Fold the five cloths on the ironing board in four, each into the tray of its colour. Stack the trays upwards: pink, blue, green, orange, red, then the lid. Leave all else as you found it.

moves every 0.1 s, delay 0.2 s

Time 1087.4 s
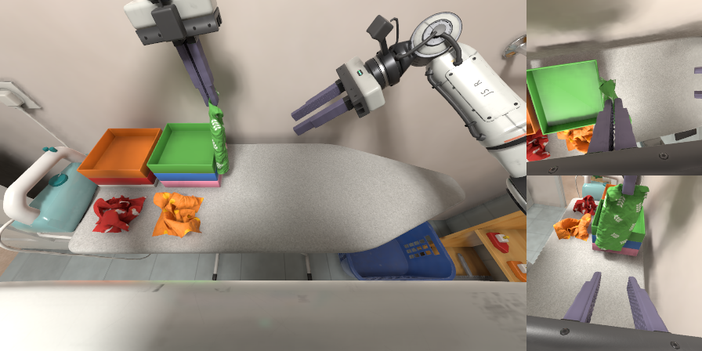C555 R520578340423564500500500600044e612562283 L471565341518598501598482500004e406510288 E500555

R484500500 L481505502499500495500
R484500501 L481505502500500494500e481507489
R483500500 L481505501500500494500
R482501500 L480506501500499494500
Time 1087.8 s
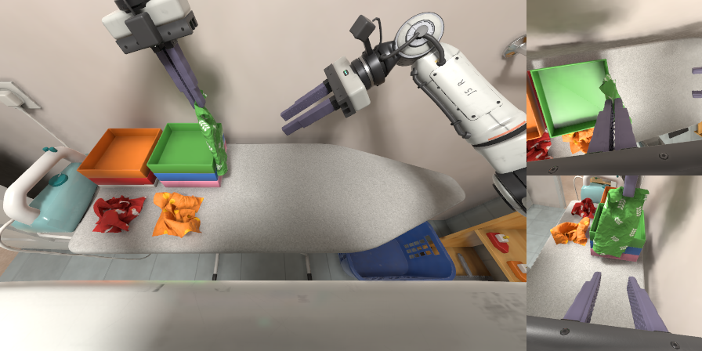C555 R513578340423564499499500600044e608562286 L463567341526597500597474500004e398514284 E500555

R482501500 L480507501500499494500
R483501500 L480508501500500495500
R483501500 L481507501500501495500
R483502500 L481507501500500495500
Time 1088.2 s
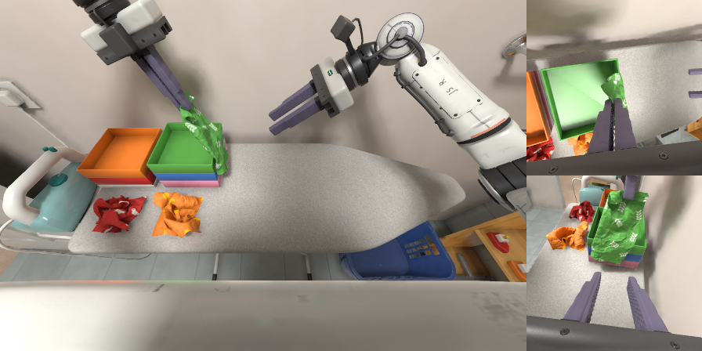C555 R506578340423564500500500600044e604563289 L455569342533594500594467501004e391519280 E500555

R483501500 L481507501500500495500
R483500500 L482507501500500496500
R484500500 L482507501500500496500
R485501500 L483507500500500497500
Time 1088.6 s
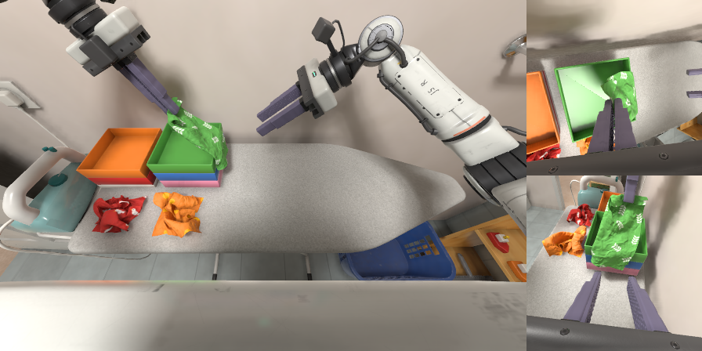C555 R498579340423564499499500600044e600563291 L446573342541591500591459501004e385523276 E500555

R485501500 L484507500500500497500
R485500500 L484506501500500497500
R486500500 L485506501500500497500
R488501500 L487505500500500497500
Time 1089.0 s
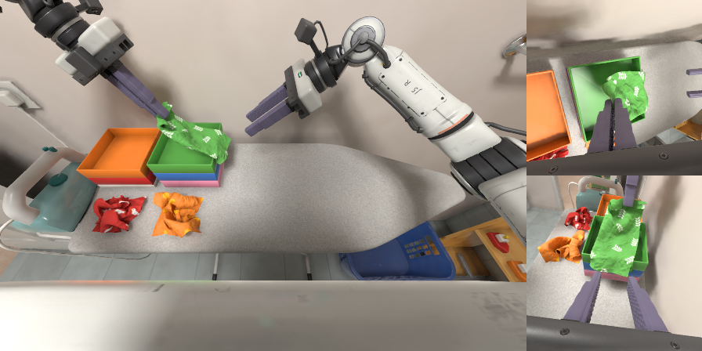C555 R492579340423564500500500600044e595563294 L439575342545590500590455500004e382527273 E500555

R493500500 L493503500
hold
R501500500
hold
